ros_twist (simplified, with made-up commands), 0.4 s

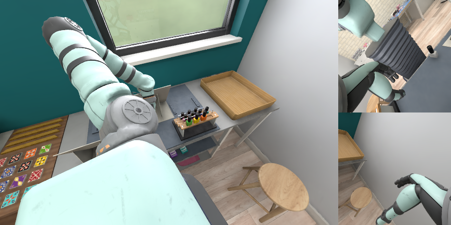R 495 -199 558, 0 0 -100, 100 0 0, 81, tips 13 -10 103, 18 89 104, 3 90 105. L 140 425 183, 1 0 -100, 26 97 0, 30, tips 12 -19 104, 18 -61 106, 4 -61 105. Base. Head 60 48. Camera 64 70 673, 29 58 -76, 86 -50 -6

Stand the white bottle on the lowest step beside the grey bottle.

right_twist: {linear: {x: 0.000, y: 0.000, z: 0.000}, angular: {x: 0.00, y: 0.00, z: 0.00}}
right_gripper: {position: 0.081}
right_thumb: {thumb_x: 0.000, thumb_y: 0.000, thumb_z: 0.000}
right_index: {index_x: 0.000, index_y: 0.000, index_z: 0.000}
right_middle: {middle_x: 0.000, middle_y: 0.000, middle_z: 0.000}
left_twist: {linear: {x: -0.227, y: -0.034, z: -0.062}, angular: {x: -0.01, y: 0.00, z: -0.26}}
left_gripper: {position: 0.030}
left_thumb: {thumb_x: 0.000, thumb_y: 0.000, thumb_z: 0.000}
left_index: {index_x: 0.000, index_y: 0.000, index_z: 0.000}
left_middle: {middle_x: 0.000, middle_y: 0.000, middle_z: 0.000}
cmd_vel: {linear: {x: 0.000, y: 0.000}, angular: {z: 0.000}}
head: {pan: 0.00, tilt: 0.00}
